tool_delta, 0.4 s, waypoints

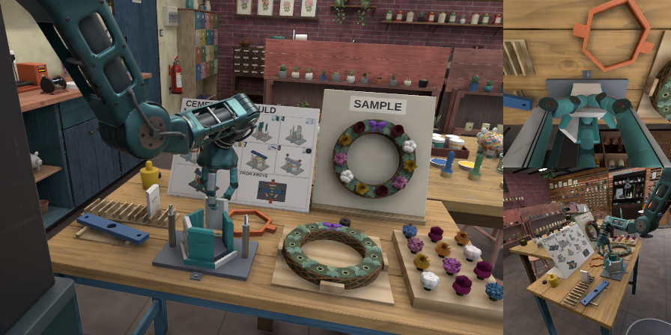R -70 409 801, -1 100 -6, 75 -4 -66, 7, tips 0 -8 149, 7 4 151, -17 10 152. Base. Camera 520, 1 37 93, 100 -4 0

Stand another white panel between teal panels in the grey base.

R491506502500499499493t500506496i487493491m517490490
